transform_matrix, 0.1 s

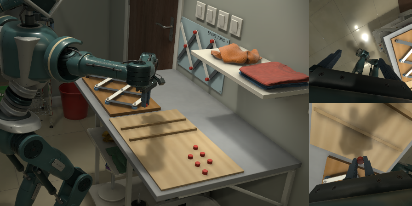R 365 -365 85, 0 0 -100, -98 -21 0, 19. L 330 358 253, 0 0 -100, 42 -91 0, 110. Base. Camera -916 -1443 862, 71 57 -42, 65 -76 7
right matrix: 0.208 -0.978 -0.001 0.365 -0.978 -0.208 -0.004 -0.365 0.003 0.001 -1.000 0.085; gripper: 0.019
left matrix: 0.906 0.423 0.002 0.330 0.423 -0.906 0.002 0.358 0.003 -0.001 -1.000 0.253; gripper: 0.110
base: 0.000 0.000 0.000

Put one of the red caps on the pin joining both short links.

right matrix: 0.297 -0.955 0.002 0.381 -0.955 -0.297 0.000 -0.317 0.001 -0.002 -1.000 0.085; gripper: 0.000
left matrix: 0.906 0.423 0.002 0.331 0.423 -0.906 0.001 0.358 0.002 0.000 -1.000 0.253
